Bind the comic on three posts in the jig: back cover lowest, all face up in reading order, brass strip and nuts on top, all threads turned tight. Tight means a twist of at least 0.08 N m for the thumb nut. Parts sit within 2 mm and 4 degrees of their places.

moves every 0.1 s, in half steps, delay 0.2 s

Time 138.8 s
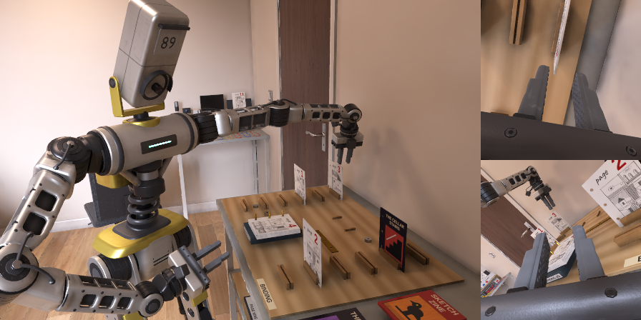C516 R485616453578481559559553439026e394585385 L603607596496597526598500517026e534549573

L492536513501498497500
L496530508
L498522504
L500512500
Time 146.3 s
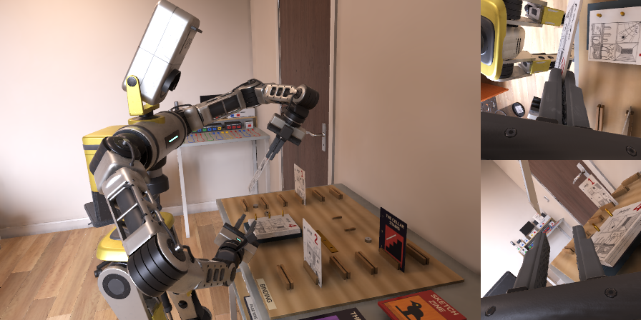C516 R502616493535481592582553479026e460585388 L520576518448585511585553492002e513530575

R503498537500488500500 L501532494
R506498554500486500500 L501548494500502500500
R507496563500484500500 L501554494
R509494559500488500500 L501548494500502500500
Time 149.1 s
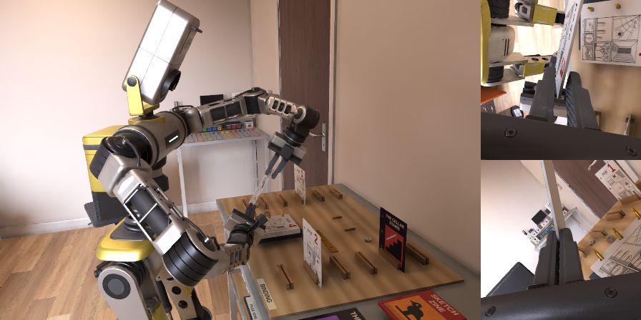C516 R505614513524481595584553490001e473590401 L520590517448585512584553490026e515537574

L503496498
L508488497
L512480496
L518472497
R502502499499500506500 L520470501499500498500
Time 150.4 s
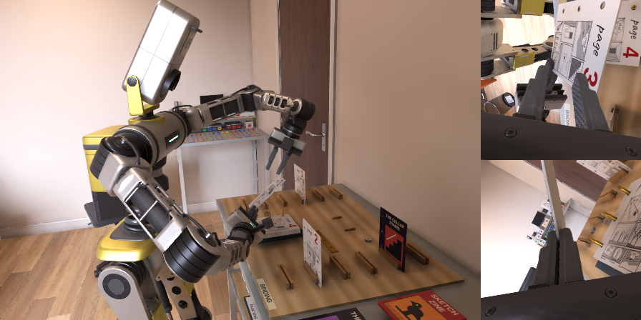C516 R508616514527492596563577488001e474587400 L523589523457590500590543490027e510536586

R506512501497498538500 L483540536489492488500
R506512501497500538500 L483540536488494489500
R508510502496500537500 L483540536486494487500
R507512500498500536500 L484538533489494488500
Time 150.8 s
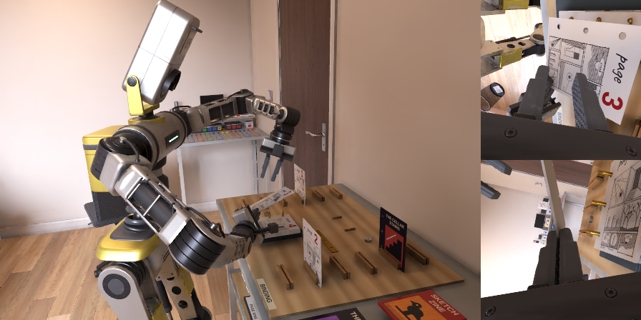C516 R509619514527503596535593487001e478582400 L519600532467594488594532491027e500543603

R506514501498500536500 L486534529490494490500
R504518499498498528500 L488528525492496491500
R503524501500498517500 L490522521493498493500
R501522502500500507500 L495514513495498496500
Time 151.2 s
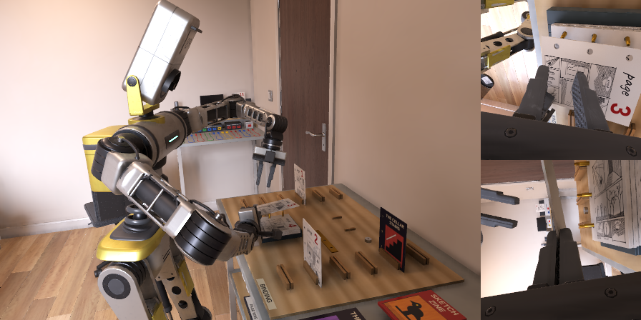C516 R511622514526512596511598485001e480579401 L516607539475595479597524493027e493546612

R500510500 L498506504
hold
hold
hold
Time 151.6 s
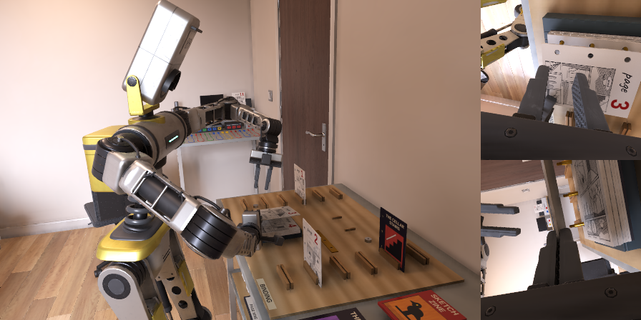C516 R511626514524514596503599485001e482578403 L514610542478594475598521493027e488548616

R498508501 L512498475499496498500
R498516501500502500500 L524496447497494495500
R498520501 L532496424494492492500e550490456
R500520500 L537496413494488492500e554486448
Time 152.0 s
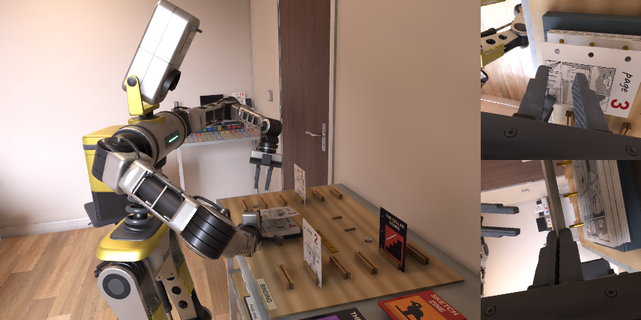C516 R511626514524514596503599485001e482578403 L515610540479594475598520494027e489548615

R500522500 L539496409493488490500
R500520500498500501500 L541496408493488490500
R500512500 L540496407493488490500
L540494407493488490500
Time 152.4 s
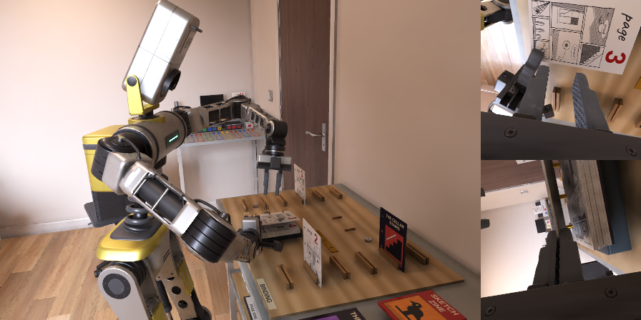C516 R511632514525514596503599485001e482581405 L524609519488594469599513502027e504546600

L541494408493488490500
L541496408490488490500e533494431
L539496409490488490500
L540494414493488490500
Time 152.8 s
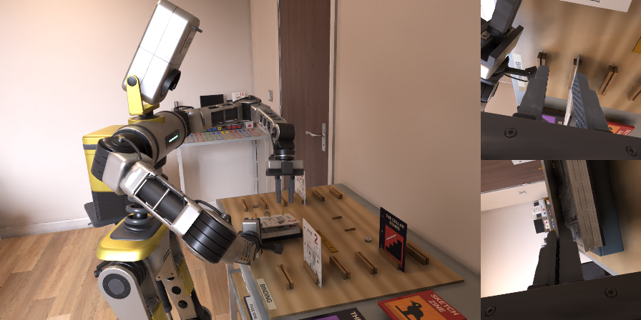C516 R511633514525515596503599484001e482582405 L533608498498593464599507511027e513545584

L532494424494490492500
L527496440495492493500
L514498468
L506500491
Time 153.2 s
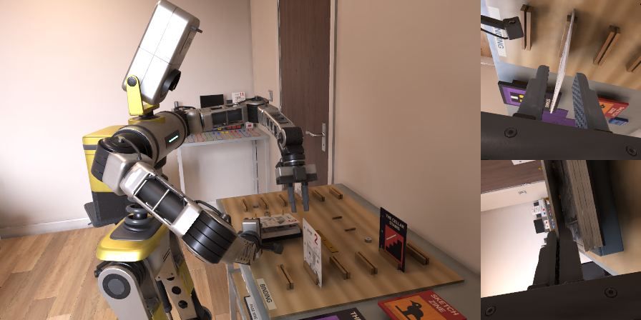C516 R511632514525515596503599484001e482582405 L541607480506591459598501518027e517545570

L500500500499500498500
hold
hold
R500500500499500498512 L501512502
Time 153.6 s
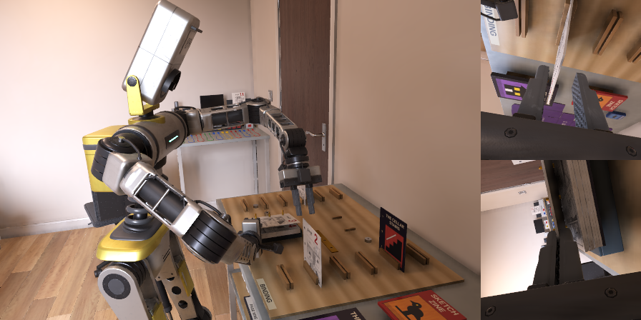C516 R511632514525515596503599484001e482582405 L542607478508591459598500520027e517545569

L500526500501500497500
L498534501
L498534501501500497500
L500530500
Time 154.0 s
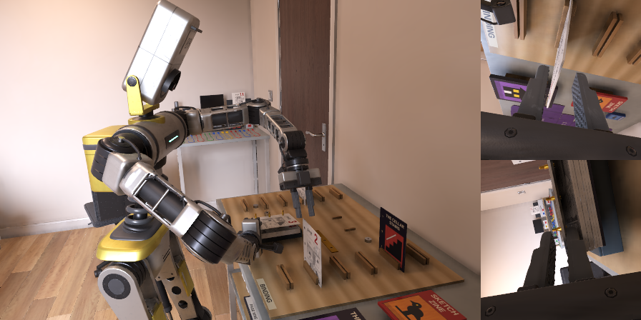C516 R511632514525515596503599483013e482582405 L542611478509591459598499519027e517547569

L500522500
L500510500
hold
hold
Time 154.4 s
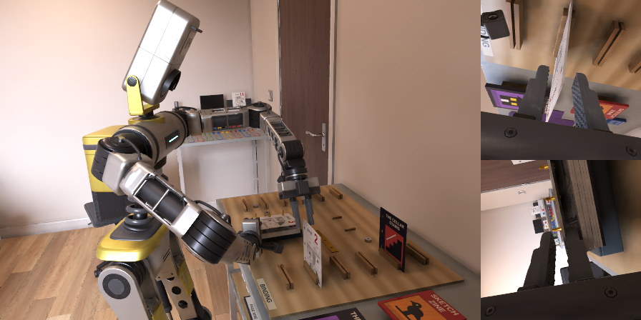C516 R511632514525515596503599483013e482582405 L542616478510591459598498520027e518550568

L500500500500500500474
hold
hold
hold
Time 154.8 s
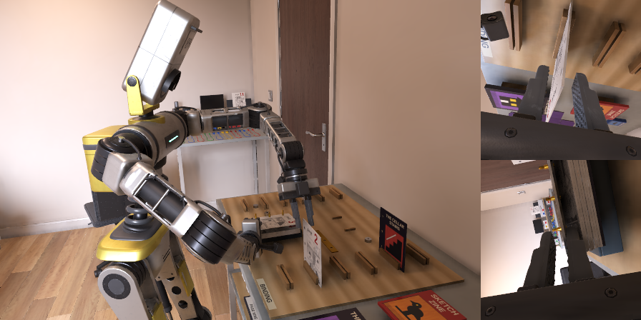C516 R511632514525515596503599483013e482582405 L542617478510591459598498520002e518550568

R501498497 L500496500
R500496483 L500480500
R500494468 L499456503
R498490462502500492500 L497430509498502504500
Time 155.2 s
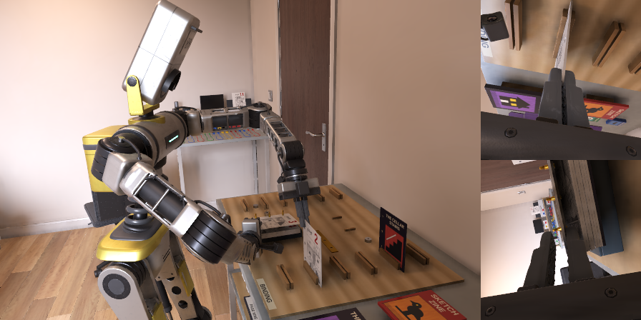C516 R511632513525515596503599483013e482581404 L542615478510591459598498520002e517549568

R495484465503500483500 L494414519498504511500
R493480473503500476500 L487410534495506518500
R493478483504500471513 L483416549493508525500
R492478488504500468500 L480444565490508531500e481498560
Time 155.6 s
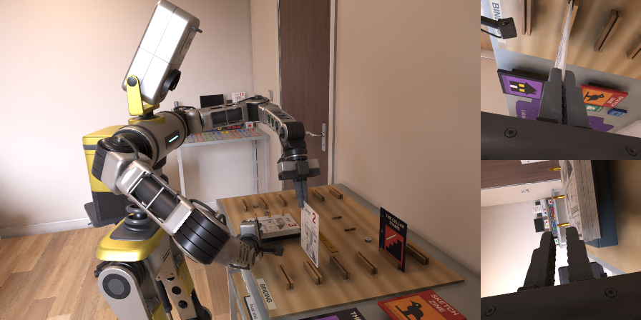C516 R510629506526512596512598485013e479578400 L541600481504590457598504518002e516544572

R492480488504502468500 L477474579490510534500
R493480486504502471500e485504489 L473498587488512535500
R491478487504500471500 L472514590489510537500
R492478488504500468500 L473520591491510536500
